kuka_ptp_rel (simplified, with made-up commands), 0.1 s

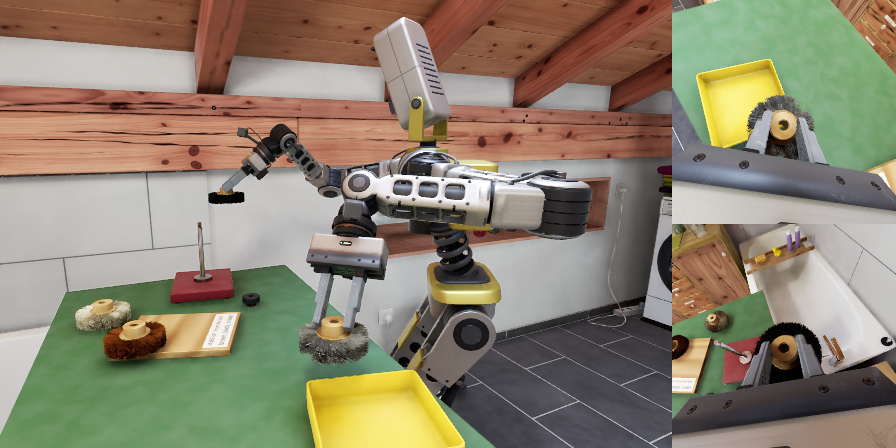R joints 76 14 -54 93 -139 84 39, 583 12 238, 70 31 -64, 40 -92 0, 34. L joints 94 128 -92 136 -131 90 86, 197 580 125, 12 63 -77, 98 -20 0, 33. Torso joints 391. Base. Camera 117 1124 374, 14 -97 -20, -99 -14 0

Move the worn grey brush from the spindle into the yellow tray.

R: PTP_REL {A1 -0.01, A2 -0.02, A3 -0.01, A4 -0.09, A5 0.00, A6 -0.05, A7 -0.04}
R: GRIP(0.0)
L: PTP_REL {A1 -0.32, A2 2.65, A3 -0.52, A4 -1.70, A5 -0.15, A6 -3.31, A7 -2.90}
L: GRIP(1.3)
